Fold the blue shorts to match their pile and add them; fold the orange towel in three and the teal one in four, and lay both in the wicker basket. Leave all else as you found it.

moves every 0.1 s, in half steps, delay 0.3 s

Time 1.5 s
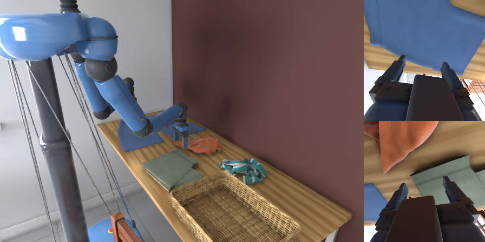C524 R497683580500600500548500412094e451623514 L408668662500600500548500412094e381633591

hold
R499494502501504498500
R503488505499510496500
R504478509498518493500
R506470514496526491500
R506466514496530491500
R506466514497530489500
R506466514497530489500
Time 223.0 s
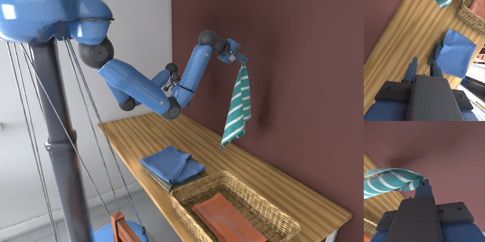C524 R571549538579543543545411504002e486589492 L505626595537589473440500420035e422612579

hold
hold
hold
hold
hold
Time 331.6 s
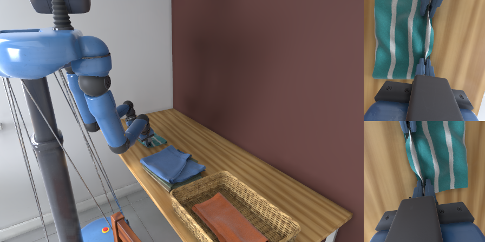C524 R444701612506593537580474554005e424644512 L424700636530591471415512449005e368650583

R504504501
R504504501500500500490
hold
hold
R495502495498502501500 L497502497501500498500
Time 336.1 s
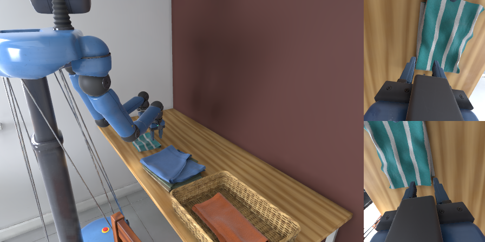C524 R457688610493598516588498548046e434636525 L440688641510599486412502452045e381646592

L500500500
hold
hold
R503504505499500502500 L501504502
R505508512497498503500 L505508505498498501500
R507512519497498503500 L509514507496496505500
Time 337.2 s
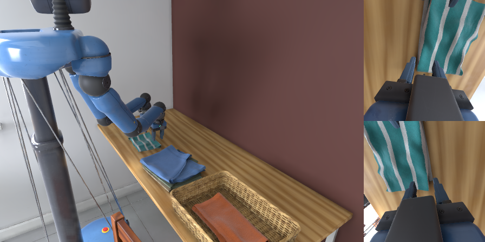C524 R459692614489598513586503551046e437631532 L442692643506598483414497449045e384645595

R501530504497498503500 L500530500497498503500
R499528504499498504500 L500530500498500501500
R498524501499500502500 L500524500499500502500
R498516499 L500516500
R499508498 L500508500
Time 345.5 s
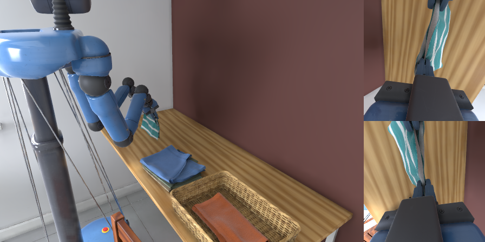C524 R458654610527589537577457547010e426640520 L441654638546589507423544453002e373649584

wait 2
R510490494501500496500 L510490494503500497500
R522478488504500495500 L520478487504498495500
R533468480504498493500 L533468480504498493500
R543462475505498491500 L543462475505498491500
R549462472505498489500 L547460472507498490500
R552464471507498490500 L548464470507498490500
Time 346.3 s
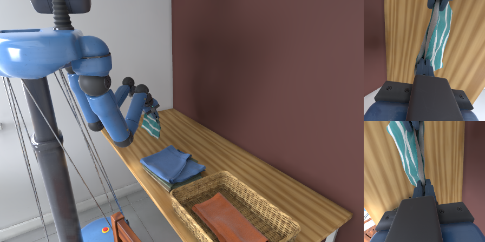C524 R461651609530587539576454546010e427641519 L444651636548587509425546453002e374649584

R554470470507498491500 L550470469505498491500
R555478468504496493500 L552478465504496493500
R555484468502494494500 L552484465504496495500
R555488466501494496500 L552486465501496496500
R555488466503494497500 L550488462501494496500
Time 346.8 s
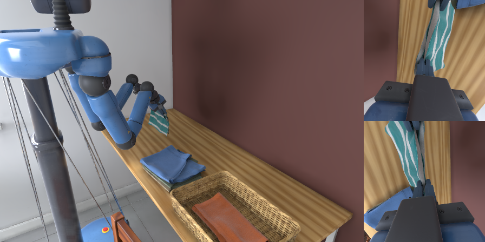C524 R475641601536582545570445545010e432642515 L458641628555582515430555455002e380648584

R555490466 L548490462501494496500
R555490466501496498500 L548490462501494496500
R555490466501494496500 L550490462501494496500
R553492465501494496500 L551492460501496498500
R553492465501494498500 L549492460501496498500
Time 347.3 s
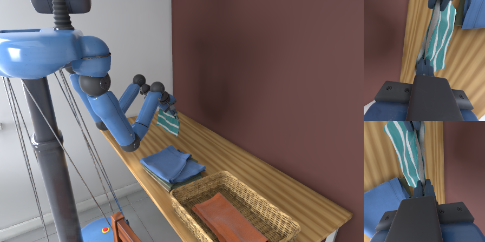C524 R491638591536580548566442548010e438642511 L472638617557580519434558452002e387647582

R556492464502494499500 L548492462501494496500
R556494464502494499500 L548494462501494496500
R553496465501496496500 L549496460502496499500
R554496463501496496500 L549496460502496499500
R556498464501494498500 L549496458501494496500
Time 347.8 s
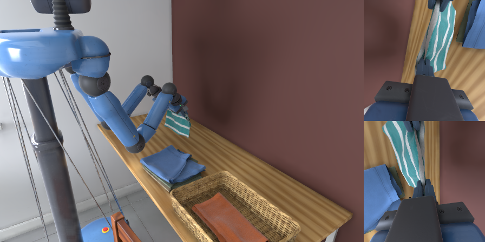C524 R506636582534579551562440551010e445642507 L486636606557579523438560449002e396644579

R554498463500494500500 L549498458499494498500
R554500463500494500500 L547500457499494498500
R554500463500492500500 L547500457501494498500
R552498463500492500500 L547498457500494500500
R553500461498494499500 L547498457498494499500
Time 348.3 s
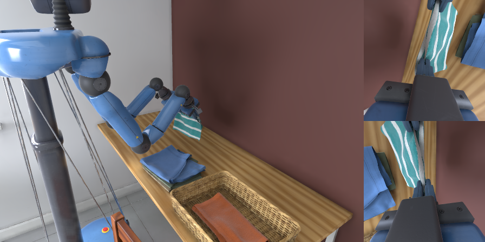C524 R522636572533578554558439553010e453640503 L500636595557578527442561446002e405640574

R553500461498494499500 L547498457498494499500
R552500463500492500500 L547498457498494499500
R552498463500492500500 L547500457498494499500
R553498461500494500500 L546500455501494498500
R553500461500494500500 L546498455501494498500
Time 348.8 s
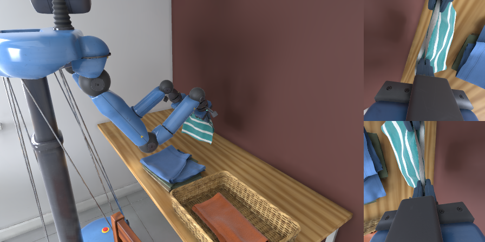C524 R537636561529578555554439558010e462636500 L514636583556578530446561442002e416633568

R552500463498492499500 L546500455498494499500
R553500461498492499500 L546500455498494499500
R553500461500494500500 L546500455498494499500
R550500462500494500500 L546498455498494499500
R548500462498494499500 L544500456498494499500
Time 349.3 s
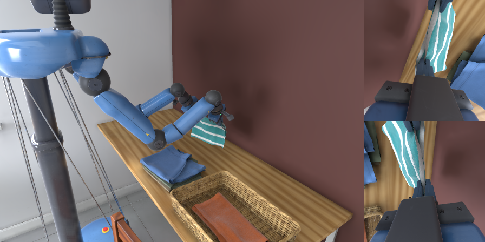C524 R552636551524579557550440562010e473629495 L527636571554578533450561438002e426624561

R540500468501494498500 L535500464499494498500
R529500479501496498500 L524498476
R513498491 L510498486
L501498496500500500500
R498500499
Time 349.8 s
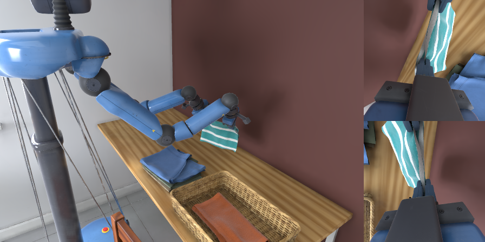C524 R565637541520578559546440565010e482622491 L539637559552578535454560435002e434613555

hold
hold
hold
hold
B500499499
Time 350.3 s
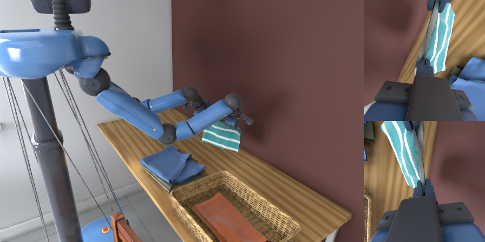C524 R566637540521579558546440565010e482622491 L540636558552578535454560435002e434613555

B501497490
B503494475
B504489460
B505485448
B506482438
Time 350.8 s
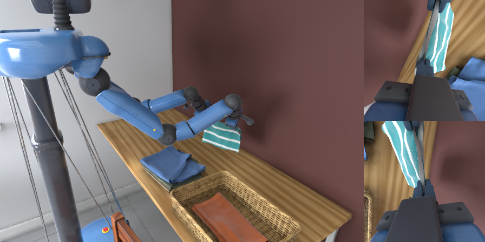C524 R567636536522579558547440564010e482622487 L541636555553578533452560436002e437613552

B507481433
B507482433
B506483438
B505485445
B504489457
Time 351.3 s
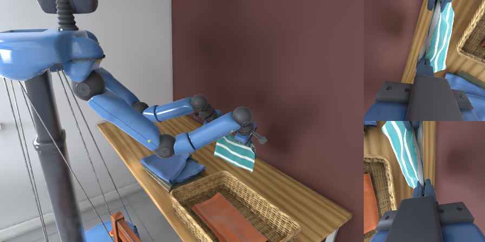C524 R574637484534578552561440552010e480622454 L553637508559578521439560448002e451613528

B503493471
B501497487
hold
hold
R499496504499500502500
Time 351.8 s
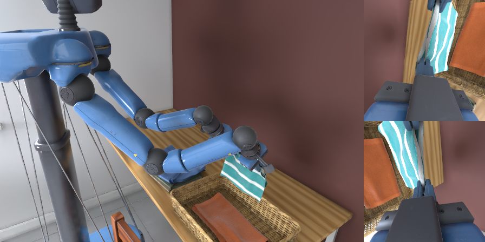C524 R571637446542578546568439541007e474622436 L555637473562578511431560459002e457613513

hold
L501500496
hold
hold
hold
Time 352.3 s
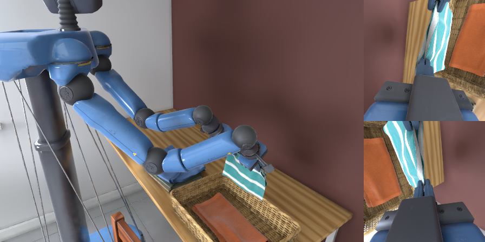C524 R571636447542579545569440541007e475621436 L555636474562578511432560459002e457613514

hold
hold
hold
hold
hold
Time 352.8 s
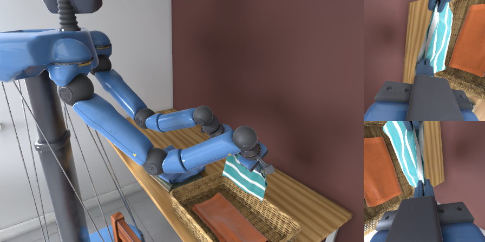C524 R571636447542579545569440541007e475621436 L555636474562578511431560459002e457613513

hold
hold
R498508499499500502500 L498508499499500502500
R499520498497500503500 L499520498499500504500
R499532498496500505500 L501530498496500505500
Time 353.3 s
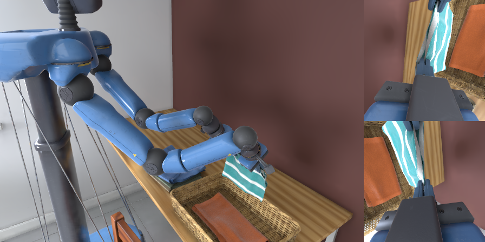C524 R571637447542579545569440541007e475621436 L555636474562578511431560459002e457613513

R499538498496500507500 L499538498496500507500
R499542498495500509500 L497542497495500509500
R499542498495500509500 L497542497493500509500
R497540497494500507500 L497542497493500509500
R494540498494500507500 L495542496495500509500
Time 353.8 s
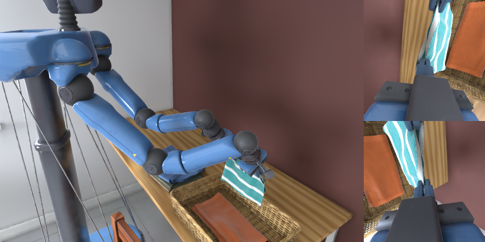C524 R571644446538582543571445543007e475622437 L555644473558581509429556457002e457613514

R494542498496500507500 L494540498496500507500
R493542496496500507500 L493540496496500507500
R489540495496502507500 L489542495496500507500
R485538494496502507500 L488538492496500507500
R480532490496500507500 L480532490496500505500
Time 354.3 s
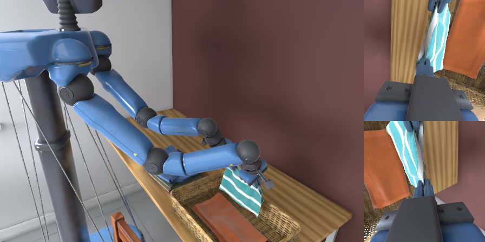C524 R570656445531586539575452546007e475622438 L553656473551586505425548455002e458612515

R473526484496500505500 L471526486497500503500
R468524482497500503500 L468524482497500503500
R466522482497500503500 L468522482496500505500
R469522483497500503500 L468522482
R471524484499500504500 L469524483499500504500
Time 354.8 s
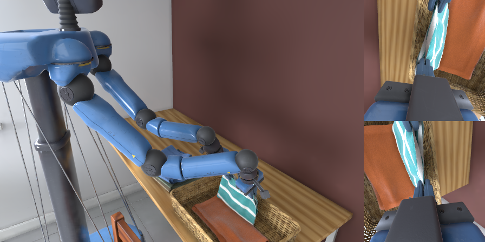C524 R565666442526589536578458547007e471626437 L548666470547588502423542453002e455615515

R471526484499500504500 L471526486499502504500
R471526486497500503500 L471526486497502503500
R471528486497500503500 L471526486497500503500
R471526484499500504500 L471528486
R471528484499500504500 L471528484499500504500
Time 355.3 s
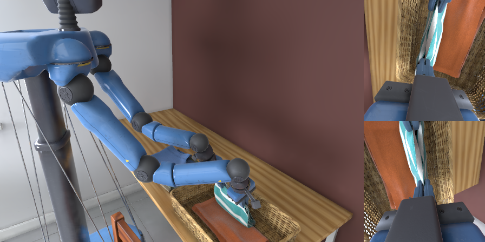C524 R556673438524591534579461548007e465631437 L540673465544590500421538453002e451619515

R473528486497500503500 L471528484
R473528486 L473528486497500503500
R473528486499500504500 L473530486497500503500
R473530486499500504500 L473530486
R473528486497500503500 L475528487499500502500
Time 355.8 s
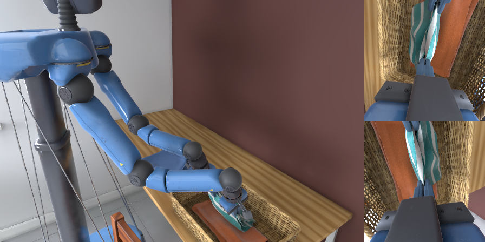C524 R548681433521592533580465548007e459635436 L532681460541591499420536452002e447622514

R479522488 L480522490497500503500
R486516492 L486514492
R493508496 L491508495
hold
hold
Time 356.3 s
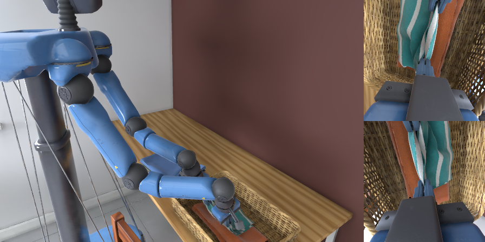C524 R542688430519593531581467549007e454638436 L525688457539592497419533451002e445623513

hold
hold
hold
L500498500
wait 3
R498500499499498504500 L497498497499498502500
R494500498496498505500 L493500496498498506500
R493500496496498507500 L489500495496498507500
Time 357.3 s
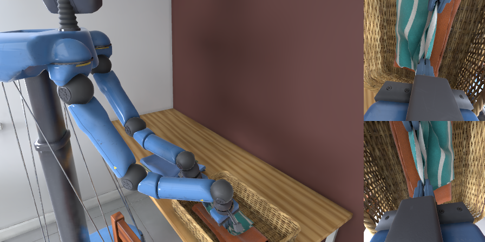C524 R541689429519593531581467549007e454638436 L525689457539592497419532451002e444623513

R491502495495496509500 L487500494493496509500
R489502495493494509500 L486502492493494509500
R489502495493494509500 L484504491495496509500
R489506495495496509500 L484506491495496509500
R489510495495496509500 L486508492493494509500
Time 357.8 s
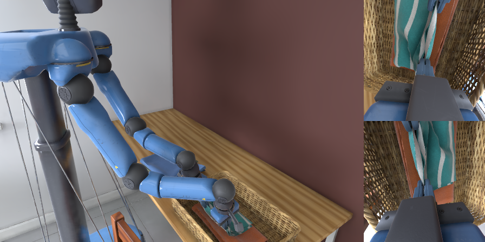C524 R539689428512595529581474552007e456637436 L522689455534594494419526448002e445623513

R490510497496496507500 L489508495496496507500
R494506498495496503500 L491506495497498503500
R496502499498498501500
R498500499 L498502499
hold
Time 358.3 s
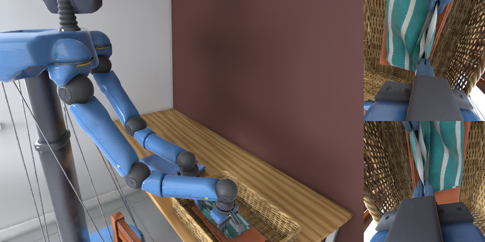C524 R537692427504597525581482557007e458636436 L519691453527596492420518443002e445622512

hold
R496498499500500500505 L496498499500500500510
R495498496500500500509 L493498496500500500514
R493498496 L493498496
R493498496500500500517 L492496498499500502520
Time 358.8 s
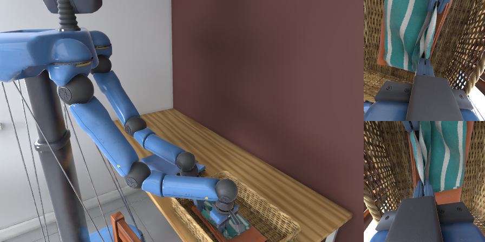C524 R537692427504597524580483557007e457636436 L518692453527596491420518443002e445623512

R493498496 L492498498
R492498498500500500508 L493500496500500500508
R492498498 L493498496
R493496496 L492496498
R491492495 L491492495
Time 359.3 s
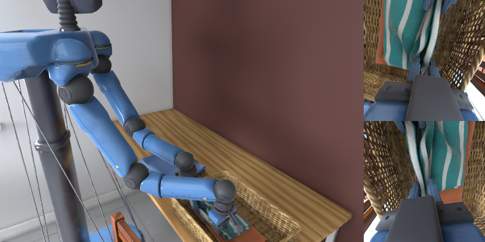C524 R535691426504597524580482557031e456637436 L516691452527596491420517443031e444623512

R489488495500500500504 L489488495500500500504
R491484495 L491484495
R495482496 L495482496
R498482499 L498482499502500499500
R499482502501500498500 L500482500
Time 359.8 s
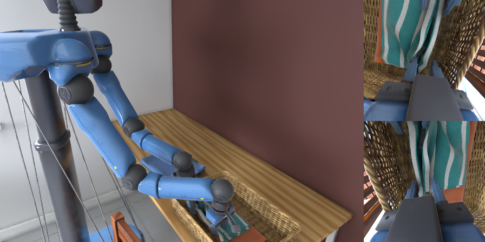C524 R532689425504597524580482557036e454638436 L514689451527596491420517443036e442625512

R499480502503500497500 L500480500501500498500
R500480500503500497503 L500480500501500496503
R500482500 L499482502503500497503
R500482500501500498500 L501482502502500499503
R504480499 L503480505
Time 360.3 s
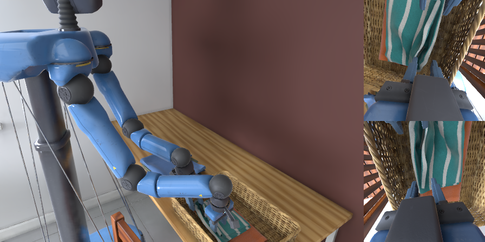C524 R532684425506597525580480557036e453638435 L513684450528596492420519443036e441625512

R509480498502502499500 L504478509501500498500
R515472498 L506474514501502496500
R519466499503502497500 L510468517503504497500
R521464500502504494500 L511464520503504497500
R519464497501504496503 L511464520503502497503
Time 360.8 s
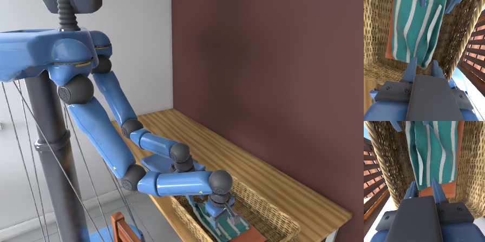C524 R533679424508596527580478556039e455637435 L514678452530595493420522444039e440626513

R521464498503502497500 L511464520501502496500
R521464498503502497504 L513464520501502496504
R521464500503502497500 L513466520504502495500
R523464500503502497500 L513466520502504494500
R523466500503502497500 L513466520501504496500
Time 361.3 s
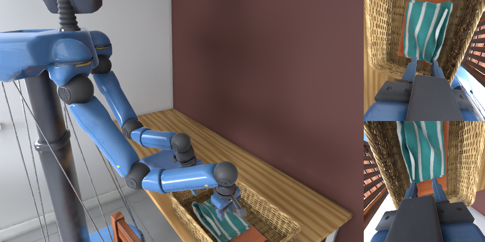C524 R539669424512595528581474553043e460633433 L517668457534594494419525447043e441627515

R523466500502502494500 L511466520501502496500
R517472499501502496503 L510472515501502496500
R513480499 L507482512502500499503
R506490500 L504490507502500499500
hold
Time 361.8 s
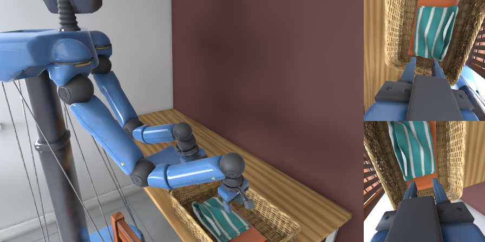C524 R546659424516594530581470551046e465629431 L521659463538593494419530449043e442628517

hold
R498500499501500498500
hold
hold
hold
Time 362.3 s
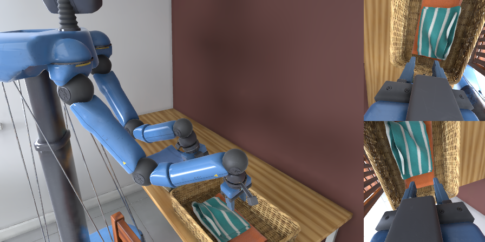C524 R547658424516594530581470551046e466629431 L522657464538592496419531450046e442627517

R496508507499500502493
R492520514496500505481
R486532521494500507500 L500498500
R480540528493502509472
R480544528493502509500
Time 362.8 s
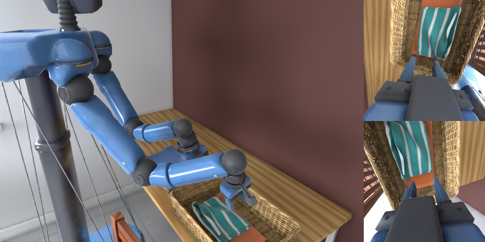C524 R546659424516594530581470551046e465629432 L522657464538592496419531450046e442627517

R482546526493500509491
R481546524493500510500
R481548524493500510495
R483548524493500509500
R483546522492500508500
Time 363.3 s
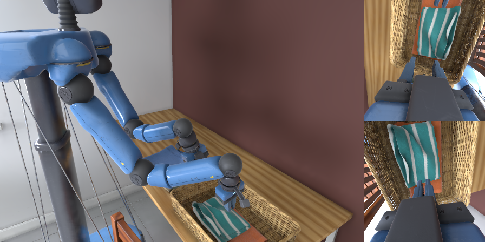C524 R541671431508597524583480552003e461634438 L522657464538592496419531450046e443627517

R482548520492500508500
R484548520494500507500
R487538515495500505500
R491526510495500505500
R496514505
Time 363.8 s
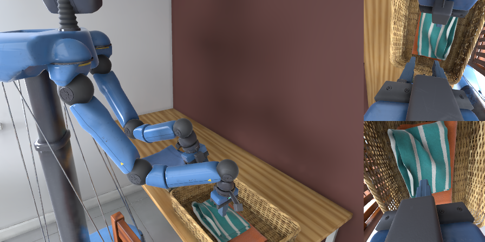C524 R536685438500599517585491553000e458636442 L522657464538592496419531450046e443627517

hold
R500498500
hold
hold
hold
hold
